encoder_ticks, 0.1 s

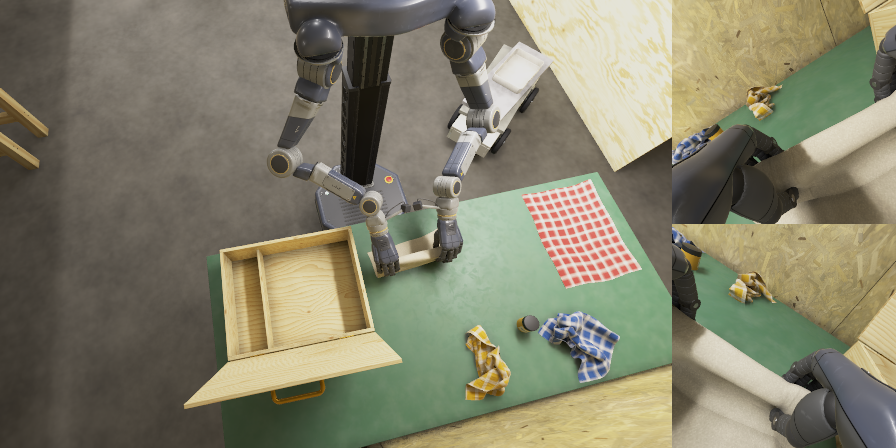R joints 43 41 -97 83 -3 -46 72, 567 -90 886, 25 13 -96, 97 -1 25, 16, tips 16 35 123, 21 65 125, 4 66 125, -12 68 121, -27 65 110. L joints 39 32 -85 82 -5 -46 61, 569 71 888, 24 -14 -96, -97 0 -24, 16, tips 16 -33 123, 21 -65 125, 4 -64 124, -13 -62 122, -28 -64 109. Torso joints 694. Base. Camera 859 -351 2060, -38 9 -92, 24 97 0
2538,2518,947,2996,2010,1526,2865,16,16,35,123,21,65,125,4,66,125,-12,68,121,-27,65,110,2489,2416,1086,2983,1987,1519,2740,16,16,-33,123,21,-65,125,4,-64,124,-13,-62,122,-28,-64,109,694,0,0,2048

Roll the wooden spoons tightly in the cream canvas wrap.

2562,2488,940,3003,1931,1548,2890,0,16,45,120,21,57,123,4,64,124,-12,67,121,-27,63,110,2515,2395,1067,2990,1921,1550,2772,0,17,-44,120,21,-59,123,4,-61,124,-13,-60,122,-28,-62,109,695,0,0,2048
